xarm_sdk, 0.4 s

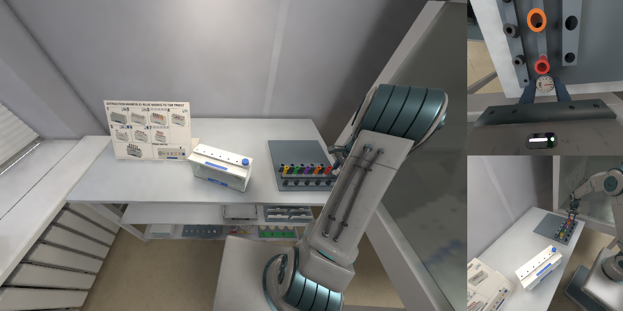R 507 -231 53, 0 -1 -100, 99 17 -1, 37. Base. Camera 2 164 641, 67 12 -74, 17 -98 0
arm.set_servo_cartesian([507.4, -230.7, 53.2, -179.7, 0.4, 99.9])
arm.set_gripper_position(283)
base.move(0.0, 0.0, 0.0)

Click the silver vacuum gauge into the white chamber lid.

arm.set_servo_cartesian([507.4, -222.9, 122.0, -179.7, 0.4, 99.9])
arm.set_gripper_position(1)
base.move(-0.1, 0.0, 0.0)
